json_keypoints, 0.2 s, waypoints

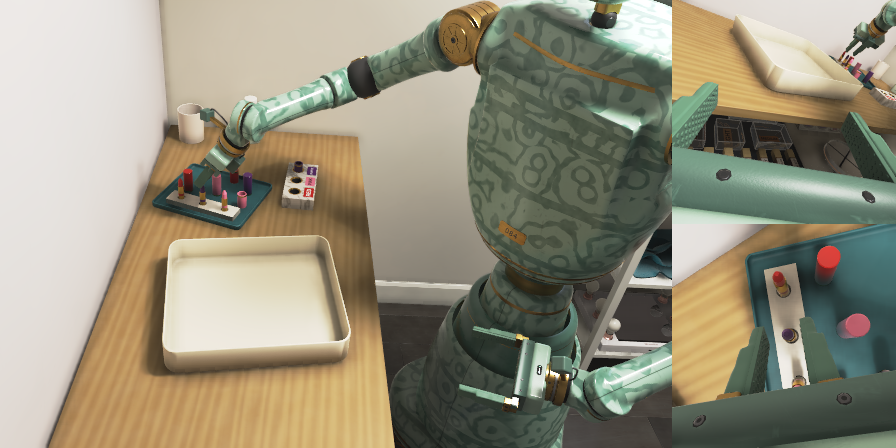R 432 -638 92, 30 -46 -84, -84 -55 0, 29. L 350 104 100, 51 -86 -7, -84 -51 19, 110. Camera 1052 467 904, -56 -58 -59, -76 64 9
{"right": {"points": [396.8, -583.1, 192.3, 452.9, -624.9, 91.8, 412.0, -651.6, 91.9]}, "left": {"points": [288.8, 207.3, 108.3, 295.1, 71.1, 112.1, 404.1, 137.4, 87.2]}}

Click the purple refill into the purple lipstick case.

{"right": {"points": [397.1, -582.8, 167.2, 452.9, -625.0, 66.7, 411.9, -651.5, 67.0]}, "left": {"points": [288.1, 206.4, 107.6, 295.2, 70.2, 111.4, 403.8, 137.1, 86.6]}}
